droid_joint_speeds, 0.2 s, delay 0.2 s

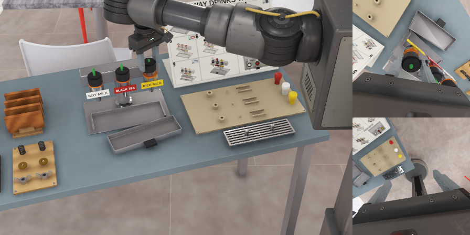R joints 145 -6 -133 103 -29 44 -158, 457 -7 447, 0 0 -100, 0 -100 0, 110. L joints 102 71 -119 89 -73 5 149, 443 583 205, 0 0 -100, -66 75 0, 45. Torso joints 863. Base. Camera -840 465 1131, 74 2 -67, 0 -100 -3

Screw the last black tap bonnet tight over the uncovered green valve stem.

[0.01, 0.01, 0.01, 0.02, 0.00, -0.01, 0.01, 0.00, -0.04, -0.01, 0.00, -0.01, 0.05, -0.01, 0.00, 0.68, 0.000, 0.000, 0.000, 0.00]
